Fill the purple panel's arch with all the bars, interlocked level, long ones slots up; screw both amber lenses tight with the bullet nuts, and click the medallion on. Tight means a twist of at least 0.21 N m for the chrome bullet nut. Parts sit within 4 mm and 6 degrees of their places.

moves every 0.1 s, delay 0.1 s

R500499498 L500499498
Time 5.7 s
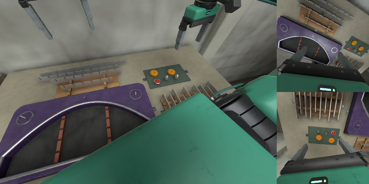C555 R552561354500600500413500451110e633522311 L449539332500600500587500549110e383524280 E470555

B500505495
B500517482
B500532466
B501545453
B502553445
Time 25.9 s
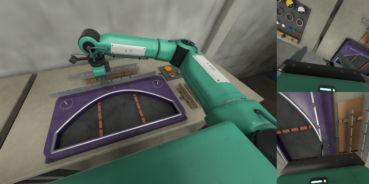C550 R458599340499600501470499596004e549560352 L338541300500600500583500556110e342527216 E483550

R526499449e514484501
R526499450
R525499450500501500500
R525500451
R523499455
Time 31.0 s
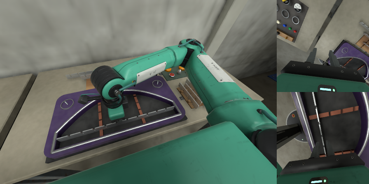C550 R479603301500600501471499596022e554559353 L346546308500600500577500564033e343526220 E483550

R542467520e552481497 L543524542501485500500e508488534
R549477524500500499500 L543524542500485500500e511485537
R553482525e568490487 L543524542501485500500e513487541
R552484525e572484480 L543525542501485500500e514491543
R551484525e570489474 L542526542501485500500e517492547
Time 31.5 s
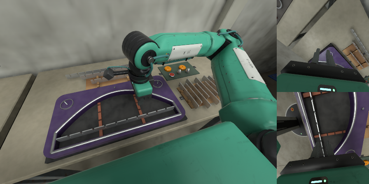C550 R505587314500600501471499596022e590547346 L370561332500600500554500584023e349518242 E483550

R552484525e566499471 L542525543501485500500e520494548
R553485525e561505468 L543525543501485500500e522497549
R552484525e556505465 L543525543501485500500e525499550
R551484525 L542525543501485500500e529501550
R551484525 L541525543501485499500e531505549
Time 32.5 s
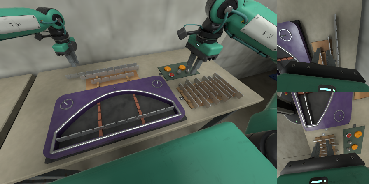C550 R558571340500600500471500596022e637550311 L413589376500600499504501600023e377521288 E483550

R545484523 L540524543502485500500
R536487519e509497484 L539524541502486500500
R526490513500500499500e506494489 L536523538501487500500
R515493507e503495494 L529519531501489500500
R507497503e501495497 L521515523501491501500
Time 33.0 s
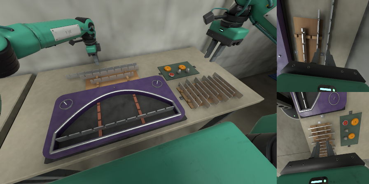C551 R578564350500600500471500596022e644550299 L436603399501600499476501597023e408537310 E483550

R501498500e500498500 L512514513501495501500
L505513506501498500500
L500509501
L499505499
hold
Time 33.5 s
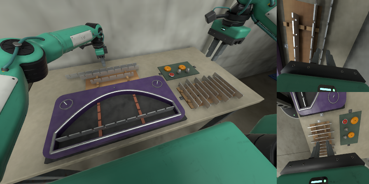C551 R579564350501600500471500596022e645549299 L439609404500600500471500596023e416543313 E483550

hold
hold
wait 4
R498498498 L498499497
hold
hold
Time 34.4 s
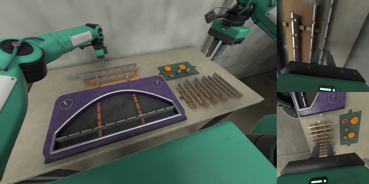C551 R579564350501600500471500596022e645549299 L439609403500600500471500596023e415543313 E483550

R499499498
hold
L499500498
L499506499
L498514499
R499499499 L499519498
L499520498
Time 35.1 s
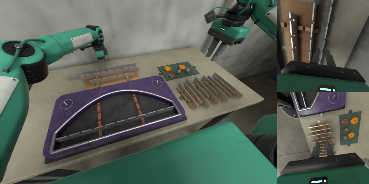C551 R579564350500600500471500596022e644549299 L439614404500600500471500596023e415546314 E483550

L499517498
L499513498
L499507498
L500503499
hold
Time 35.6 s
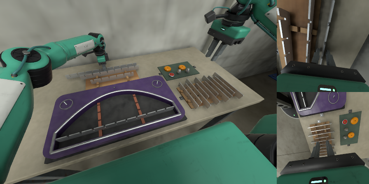C551 R579564350500600500471500596022e645549299 L438621404500600500471500596023e416550314 E483550

hold
L499499498501500500478
hold
hold
hold
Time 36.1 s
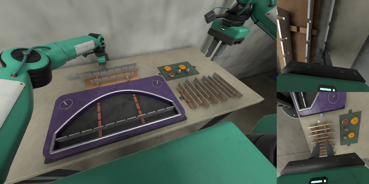C551 R579564350500600500471500596022e645549299 L438621404500600501471499596004e415549314 E483550

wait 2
L500495498
L500490498
L499478498
L499467497
L501459494
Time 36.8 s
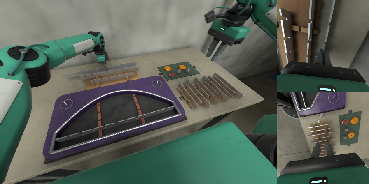C551 R579564350500600500471500596022e645549299 L439615404500600501471499596004e414545313 E483550

L504459489
L509468477e486470490
L514480465e479468486
L518489455
L521495449
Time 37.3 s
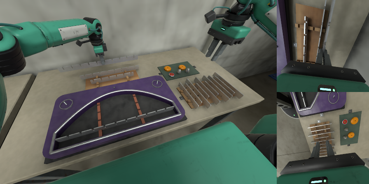C551 R579564350500600500471500596022e644549299 L442600395500600501471499596004e407531308 E483550

L523498446
L523499446
L523499447e490480487
L523499447e494481488
L523499446e496483489
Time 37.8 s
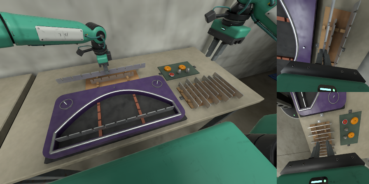C551 R579564350500600500471500596022e645549299 L456599365500600501471499596004e395515297 E483550

L523500446e498484490
L524499447e501484492
L524499447e503485493
L523499447e506486494
L523499447e508486494
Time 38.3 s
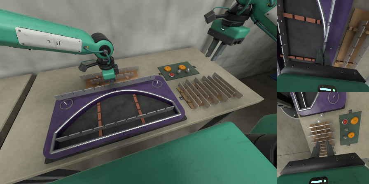C550 R579564350500600500471500596022e645549299 L468600337500600501471499596004e395506292 E483550

L522499450e511486496
L520500455499501500500e512488498
L515504465e511493501
L510508476e510498503
L506511486
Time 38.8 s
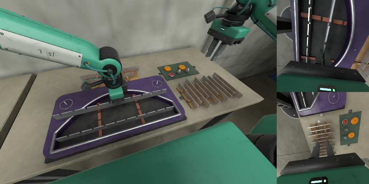C550 R579564350500600500471500596022e644549300 L478601314500600500472500596004e401500291 E483550

L502513494
L500510497
L499505498
hold
L500499499
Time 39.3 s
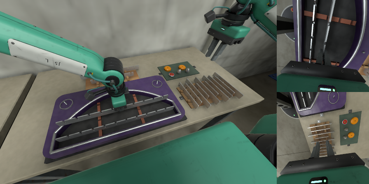C550 R579564350501600500471500596022e644549299 L479606312500600500472500596004e402501293 E483550

L500499499
hold
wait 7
L500501498
L501505497
L501509497
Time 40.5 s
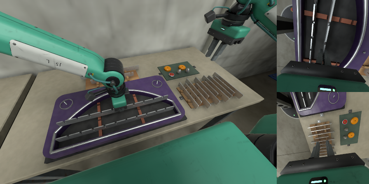C550 R579564350500600500471500596022e644549300 L479607312500600500472500596004e403502293 E483550

L500513498
L499515498
L499515499
L499513500
L499510499
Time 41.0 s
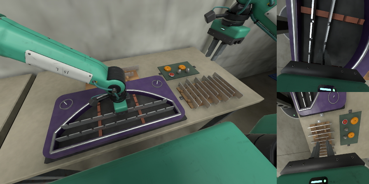C550 R579564350500600500471500596022e644549299 L479615312500600500472500596004e405506297 E483550

L500506498
L500502499
Le503499501
hold
hold
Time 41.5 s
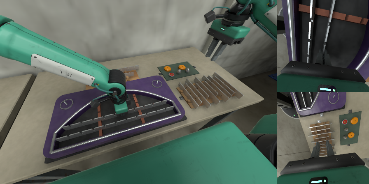C550 R579564350500600500471500596022e644549300 L479617312500600500472500596004e406506298 E483550

hold
L499501499500500500518
L499500499
hold
hold
hold
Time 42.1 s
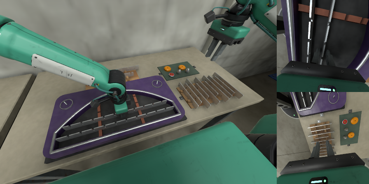C550 R579564350500600500471500596022e644549299 L479617312500600500472500596022e406506298 E483550

hold
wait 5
R496500500 L500493499
R491501501 L499484499
R480504504 L496468499
R467508508 L492455497
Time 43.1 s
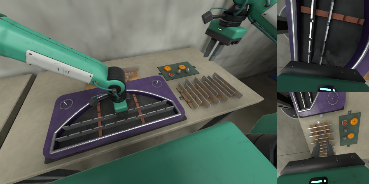C550 R574565352500600500472500596022e642548302 L479610312500600500472500596022e403503294 E483550

R454513513 L481451494
R445515516500500501500 L468457492e464484465
R440516517e466492540 L456468489e457490461
R440517517e462492540 L449477486e452498459
R440517517 L445483485e450505457
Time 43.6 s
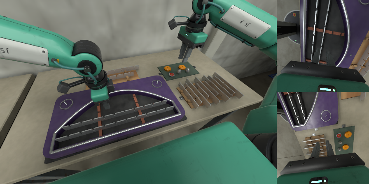C550 R547574361500600500472500596022e627544323 L461590307500600500472500596022e382496275 E483550

R440517517 L444485485e451510454
R440517517 L444486485e454513451
R440517517500500501500 L444486485e457517449
R440516517 L444486485e460520447
R439517518 L444485485e464523446
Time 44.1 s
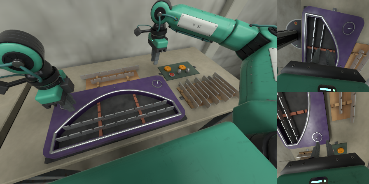C550 R515583371500600499472501596022e601544341 L431582300501600500472500596022e358504247 E483550

R440517518 L444485485e469527447
R441517518 L444486486e474529450
R441517517 L444486486e475540455
R441517518500500501500 L444485486e478544459
R441518518 L443486486e485539461
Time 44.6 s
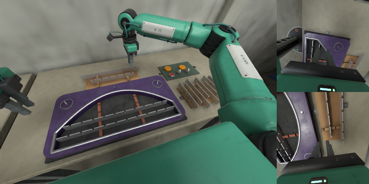C550 R486592381501600500471501596022e577546350 L404575294501600500472500596022e345518225 E483550

R441517518 L444485486500499501500e491532464
R443517518 L445485486e494530469
R446516517 L445485486e496528475
R455514514 L447486487e498523480
R466511511501500501500 L451486488
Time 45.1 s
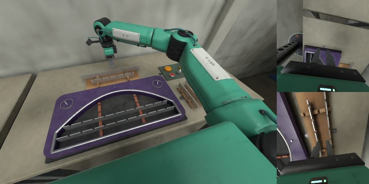C550 R454603391501600499471501596022e537551350 L372567286501600501471500596022e340541203 E483550

R480511508 L461488490
R491510504 L471490492
R498508502 L483494495
R500505501 L492496498
hold
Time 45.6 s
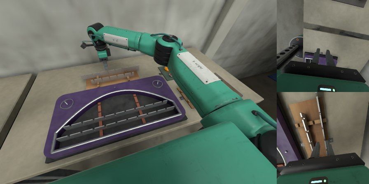C550 R447608394500600500471500596022e529554348 L358564283501600501471500596022e340546199 E483550

hold
R502499499
hold
hold
hold
hold
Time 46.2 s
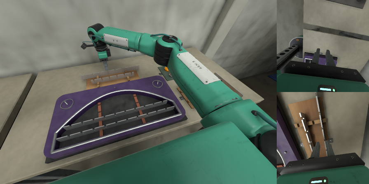C550 R447608394500600500471500596022e529554348 L357563283500600500471500596022e340545199 E483550

hold
R503499499 L503499499
R504499500
L503498500
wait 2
R503505501
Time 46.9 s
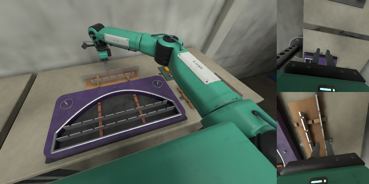C550 R448608394500600500471500596022e530554349 L358563283500600500471500596022e340545199 E483550

R505513504
R506519505
R505520503499500500500
R503518500
R501513499
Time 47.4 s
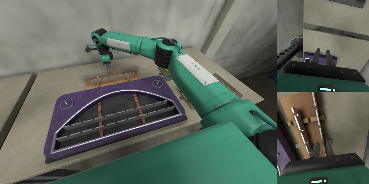C550 R450617396500600499471501596022e530559349 L358563283500600500471500596022e340545199 E483550

R501507499
R501503499
hold
hold
R502499499500501500478
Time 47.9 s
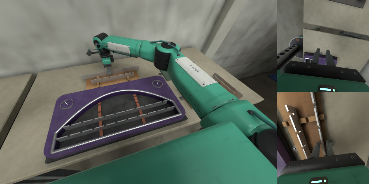C550 R450620396500600499471501596022e530560349 L358563283500600501471500596022e340545199 E483550

hold
hold
R501499499
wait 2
R501496499
R501491499
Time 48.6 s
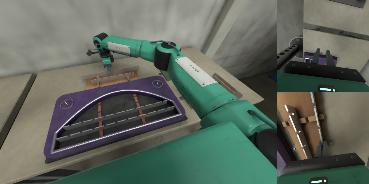C550 R450620396500600499472501596004e530560349 L358563283500600500471500596022e340545199 E483550

R501478499
R502467498
R504460493
R506461486
R510470474501499500500
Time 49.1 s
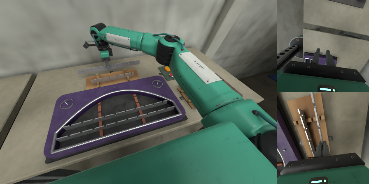C550 R451604393500600500472500596004e533552349 L358563283500600501471500596022e340545199 E483550

R513482461
R516491452
R517496447
R517498445
R517499444
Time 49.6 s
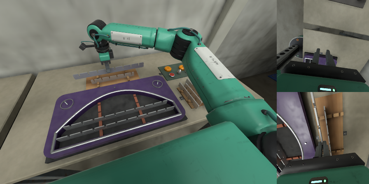C550 R457599368499600501471499596004e549549352 L358563283500600500471500596022e340545199 E483550

R517499444
R517499445
R517499445
R517499445
R516499448500500499500 L501499499
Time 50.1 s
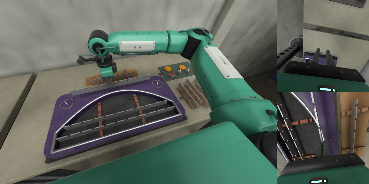C550 R465599339499600500471500596003e558549352 L358563283500600500471500596022e340545199 E483550

R514500453
R511503462
R508507473
R505512485
R503514494
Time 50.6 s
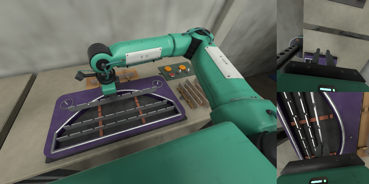C550 R470603321500600500471500596003e557550353 L358563283500600501471500596022e340545200 E483550

R501510498
R501505499
R501501499
hold
hold
hold
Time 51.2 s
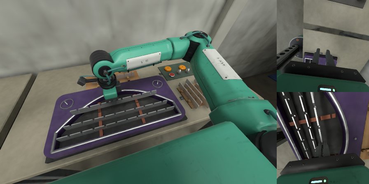C550 R470606321500600500471500596003e557552353 L358563283500600501471500596022e340545199 E483550

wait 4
R502504500
R503509501501500500500
R503513501
R502514501501500500500
R501515500
